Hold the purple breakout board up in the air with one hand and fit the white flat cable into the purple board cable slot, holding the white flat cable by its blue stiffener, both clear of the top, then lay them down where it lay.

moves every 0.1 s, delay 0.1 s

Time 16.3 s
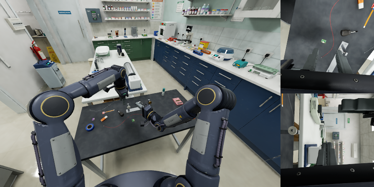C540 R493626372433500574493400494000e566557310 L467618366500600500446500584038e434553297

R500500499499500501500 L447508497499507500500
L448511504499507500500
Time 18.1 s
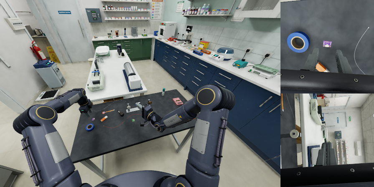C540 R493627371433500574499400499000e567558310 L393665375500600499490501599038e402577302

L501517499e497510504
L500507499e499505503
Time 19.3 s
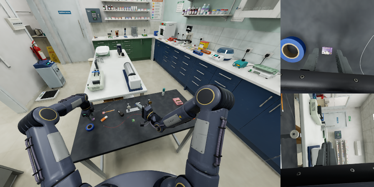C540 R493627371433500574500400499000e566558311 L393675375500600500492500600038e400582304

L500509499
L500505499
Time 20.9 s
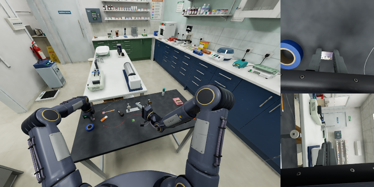C540 R493627371433500574500400499000e567558311 L393680374501600500492500600025e399585305

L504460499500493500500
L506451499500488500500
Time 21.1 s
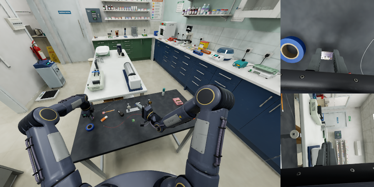C540 R493627371433500574500400499000e567558311 L393676374501600500490500599025e400582304

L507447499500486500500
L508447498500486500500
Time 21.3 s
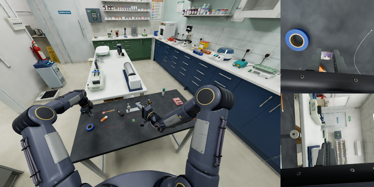C540 R493627371433500574500400499000e567558311 L395663375501600500478500598026e402577302

L509448497500486500500
L512450497500487500500
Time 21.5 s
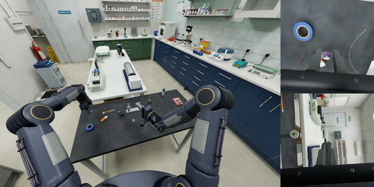C540 R493627371433500574500400499000e567558311 L397651374501600500468500595025e404572299

L522457495500488500500
L533465493500489500500
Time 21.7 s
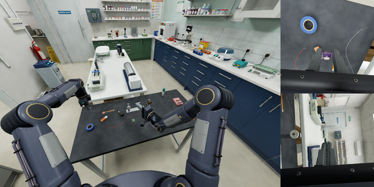C540 R493627371433500574500400499000e567558311 L398643374500600501461500592025e407567297

L542476491500492500500
L548487490499494499500
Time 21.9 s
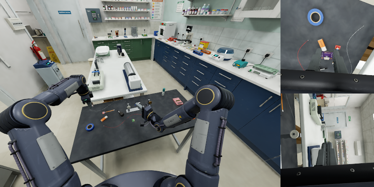C540 R493627371433500574500400499000e566558311 L407634372500600501452499588025e410562295

L551494489499495499500
L552495489500495500500
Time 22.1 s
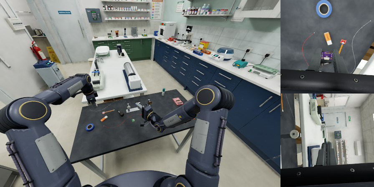C540 R493627371433500574500400499000e566558311 L418632370501600500449500586025e413559293

L552495489500496500500
L550495489500496500500
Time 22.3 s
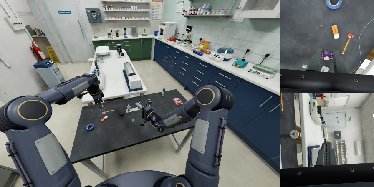C540 R493627371433500574500400499000e566558311 L429631368500600500445500584025e417556292

L551496489500495499500
L550496489500495499500
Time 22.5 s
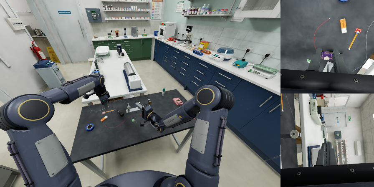C540 R493627371433500574500400499000e566558311 L440630366500600500443500582025e420554292

L551495489500496500500
L552495488500496500500
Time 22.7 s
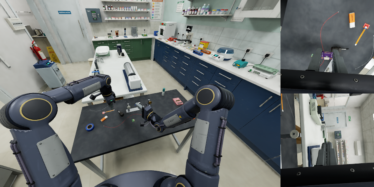C540 R493627371433500574500400499000e566558311 L451630364501600500440500580025e424552291

L551495489500495500500
L551496490500495499500
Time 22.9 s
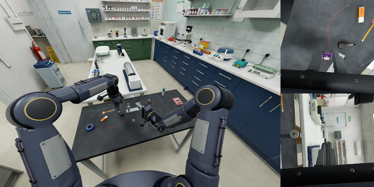C540 R493627371433500574500400499000e566558311 L462629361500600500437500578025e428551292

L548496493500496499500
L542496497500497499500
